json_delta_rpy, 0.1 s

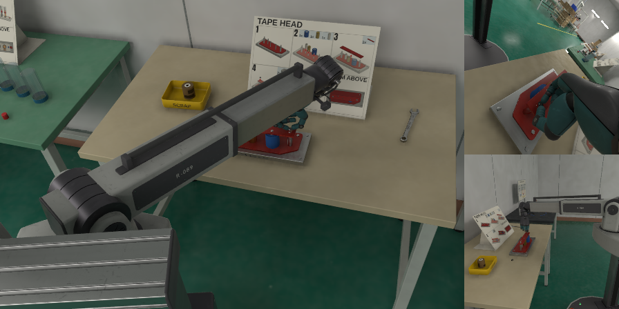R 540 -440 84, 2 -2 -100, 1 100 -2, 0, tips 18 36 103, 19 58 103, 7 35 83, -8 31 75, -18 32 67. Base. Camera -508 -346 1058, 70 6 -71, -1 -100 -10

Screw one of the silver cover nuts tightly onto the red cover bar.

{"arm": {"position": {"x": 0.2, "y": -1.0, "z": 0.0}, "rotation": {"roll": 0.1, "pitch": 0.1, "yaw": -12.0}, "thumb": {"thumb_x": 1.0, "thumb_y": 1.3, "thumb_z": 0.6}, "index": {"index_x": 1.0, "index_y": -1.8, "index_z": 0.1}, "middle": {"middle_x": 0.0, "middle_y": -0.4, "middle_z": -1.6}, "little": {"little_x": 0.1, "little_y": -1.1, "little_z": -1.2}}}
